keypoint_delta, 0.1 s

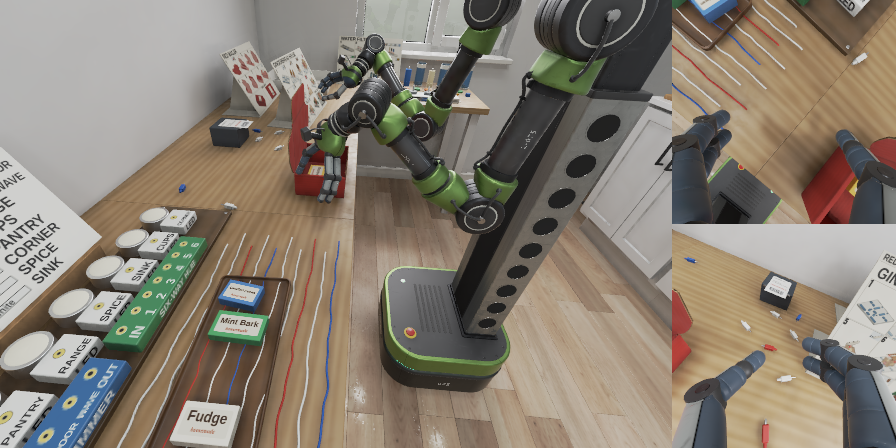R -32 311 1207, -85 53 3, -19 -36 91, 40, tips 0 -29 146, 12 28 147, -12 28 146. L -44 377 645, -36 92 -15, -53 -7 85, 116, tips 0 67 145, 12 -66 146, -12 -66 146. Base. Camera 506, 2 62 79, 100 -4 0

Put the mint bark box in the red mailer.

R500500500500502496499499504t500500500i500500500m500500500 L467506417477495458545505506t500499500i500500500m500500500 B500500500
